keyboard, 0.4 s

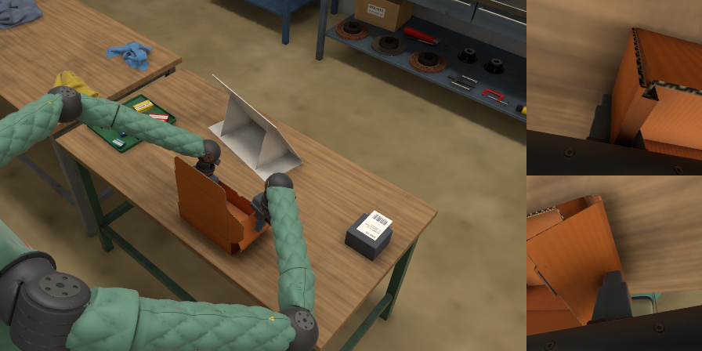R -4 1359 1092, -30 95 -1, 70 21 -69, 0. L -228 1446 1298, -21 95 -23, 75 0 -67, 9. Base. Camera 2251, 1 71 70, 100 -1 0

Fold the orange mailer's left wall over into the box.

R> a27 r5 w26 k9 q2 l3 z58 L> x8
